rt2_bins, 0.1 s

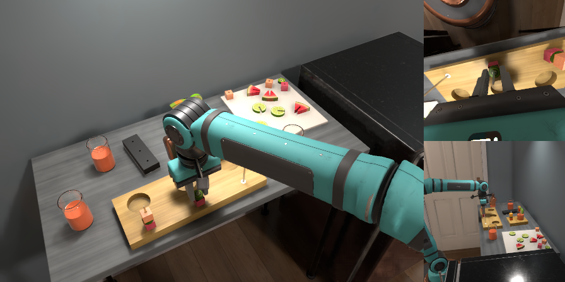R 422 245 951, -1 0 -100, -20 98 0, 25. Base. Camera -83 330 1625, 69 -18 -70, -29 -96 -5

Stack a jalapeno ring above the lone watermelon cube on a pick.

0 128 128 128 128 128 128 203 128 128 128
